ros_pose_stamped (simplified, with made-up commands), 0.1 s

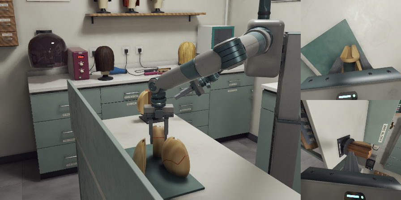R 518 36 140, 77 39 -50, 45 23 87, 0. L 463 581 88, 0 0 -100, -93 -36 0, 52. Base. Camera 94 1742 635, 32 -91 -28, -94 -33 -1
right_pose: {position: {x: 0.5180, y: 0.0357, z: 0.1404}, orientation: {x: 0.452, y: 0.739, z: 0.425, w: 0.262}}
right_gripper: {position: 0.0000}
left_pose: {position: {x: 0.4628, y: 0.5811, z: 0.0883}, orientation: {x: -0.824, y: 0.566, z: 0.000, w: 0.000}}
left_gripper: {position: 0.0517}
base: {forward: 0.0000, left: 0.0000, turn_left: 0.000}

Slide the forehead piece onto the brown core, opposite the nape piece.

right_pose: {position: {x: 0.5178, y: 0.0357, z: 0.1406}, orientation: {x: 0.452, y: 0.739, z: 0.425, w: 0.262}}
left_pose: {position: {x: 0.4638, y: 0.5812, z: 0.1282}, orientation: {x: -0.824, y: 0.566, z: -0.001, w: 0.001}}
left_gripper: {position: 0.0407}
base: {forward: 0.0000, left: 0.0001, turn_left: 0.000}
